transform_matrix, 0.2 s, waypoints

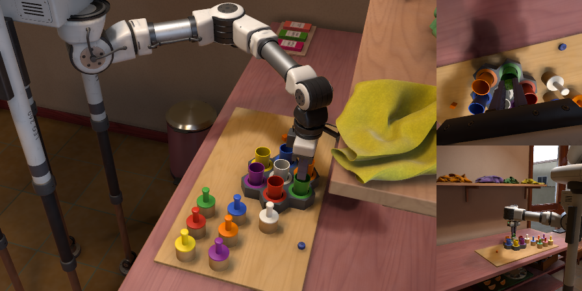R 810 -40 104, 0 0 -100, 1 -100 0, 16. Base. Camera 895 -938 888, -25 74 -62, 95 32 0
matrix: 1.000 0.007 0.002 0.810 0.007 -1.000 0.002 -0.040 0.002 -0.002 -1.000 0.104; gripper: 0.016
base: 0.000 0.000 0.000

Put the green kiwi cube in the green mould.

matrix: 1.000 0.008 0.003 0.810 0.008 -1.000 0.001 -0.040 0.003 -0.001 -1.000 0.100; gripper: 0.028
